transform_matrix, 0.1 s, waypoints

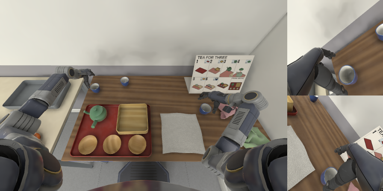R 454 -400 141, 4 2 -100, 88 48 5, 96, tips 15 -11 123, 24 103 125, 6 105 125, -10 40 66, -21 39 59. L 662 392 143, 8 0 -100, -100 1 -8, 96, tips 15 12 123, 24 -105 125, 6 -106 125, -10 -40 66, -21 -39 60. Base. Head 0 54. Camera 106 0 731, 58 0 -82, 0 -100 0
right matrix: -0.477 0.878 0.039 0.454 0.879 0.476 0.024 -0.400 0.002 0.046 -0.999 0.141; gripper: 0.096; thumb: 0.015 -0.011 0.123; index: 0.024 0.103 0.125; middle: 0.006 0.105 0.125; ring: -0.010 0.040 0.066; little: -0.021 0.039 0.059
left matrix: -0.009 -0.997 0.080 0.662 -1.000 0.009 -0.003 0.392 0.002 -0.080 -0.997 0.143; gripper: 0.096; thumb: 0.015 0.012 0.123; index: 0.024 -0.105 0.125; middle: 0.006 -0.106 0.125; ring: -0.010 -0.040 0.066; little: -0.021 -0.039 0.060
base: 0.000 0.000 0.000
head: -0.002 0.951

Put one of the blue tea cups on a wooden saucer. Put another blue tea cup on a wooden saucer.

right matrix: -0.481 0.876 0.030 0.463 0.877 0.481 0.015 -0.431 -0.001 0.033 -0.999 0.124; thumb: 0.015 -0.011 0.124; index: 0.024 0.105 0.125; middle: 0.006 0.106 0.125; ring: -0.010 0.040 0.065
left matrix: -0.009 -0.997 0.080 0.662 -1.000 0.008 -0.003 0.392 0.002 -0.080 -0.997 0.143; index: 0.024 -0.106 0.124; middle: 0.006 -0.105 0.125; ring: -0.010 -0.040 0.065
head: -0.002 0.959
